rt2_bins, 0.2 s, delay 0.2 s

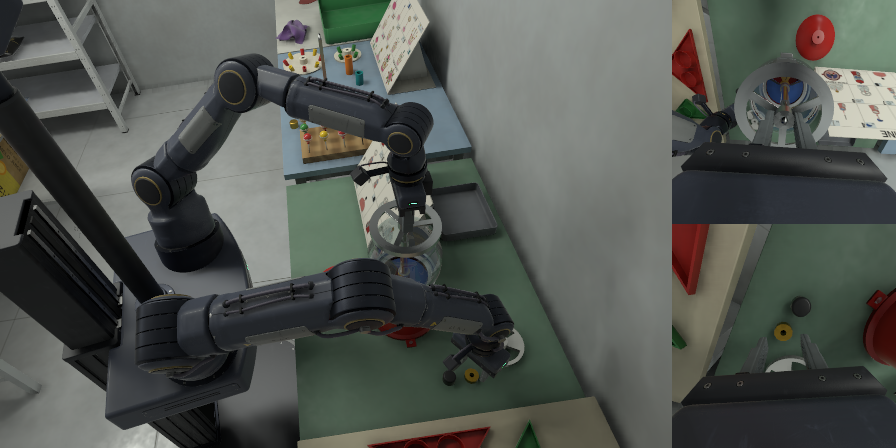R 614 -298 56, 0 0 -100, -42 91 0, 47. L 531 -87 365, 0 0 -100, 18 98 0, 27. Base. Camera 299 -638 1050, 11 65 -75, 96 -27 -10

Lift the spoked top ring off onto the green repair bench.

0 126 134 164 128 128 87 52 127 136 146 128 128 128 255 128 128 128
